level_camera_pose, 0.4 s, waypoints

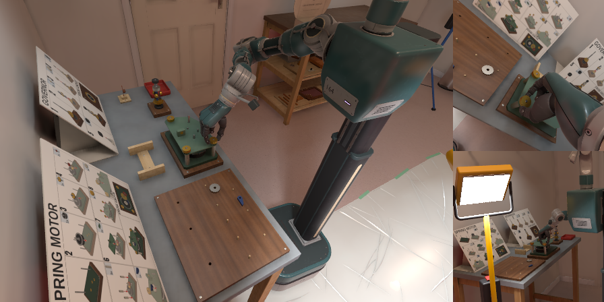R -8 576 650, 0 100 1, -85 1 -52, 13, tips 17 27 125, 16 64 126, 7 45 70, -10 43 61, -22 41 55. Base. Camera 671, 5 70 72, 100 -7 0
R498644413500600501415501448013t500500500i500500500m500500500r500500500l500500500 B500500500

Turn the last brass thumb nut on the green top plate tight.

R498644413500600501414501448017t488498500i510502500m500500499l501500499
